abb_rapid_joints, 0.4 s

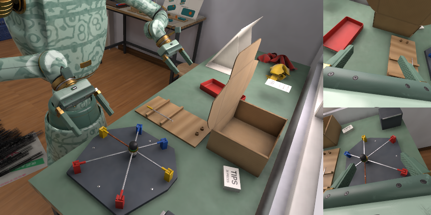R joints 57 64 -75 135 31 -84 -75, 496 -249 160, 82 1 -57, 1 -100 0, 110. L joints 38 59 -54 134 31 -85 -84, 499 250 160, 82 0 -57, 1 -100 1, 110. Torso joints 298. Base. Camera 907 -559 596, -42 68 -60, 81 58 9
T_ROB_R: MoveAbsJ [56.6,63.8,-74.9,134.7,30.9,-83.6,-74.8], vmax, fine, tool0;
T_ROB_R: g_MoveTo 110.0;
T_ROB_L: MoveAbsJ [38.4,59.2,-53.9,134.1,30.8,-85.4,-84.3], vmax, fine, tool0;
T_ROB_L: g_MoveTo 110.0;
Set_torso [298.2];
Set_base [0.0,0.0,0.0];

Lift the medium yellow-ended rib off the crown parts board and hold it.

T_ROB_R: MoveAbsJ [56.2,61.1,-75.1,134.4,31.0,-86.5,-73.7], vmax, fine, tool0;
T_ROB_R: g_MoveTo 70.0;
T_ROB_L: MoveAbsJ [38.4,59.2,-53.9,134.1,30.7,-85.3,-84.3], vmax, fine, tool0;
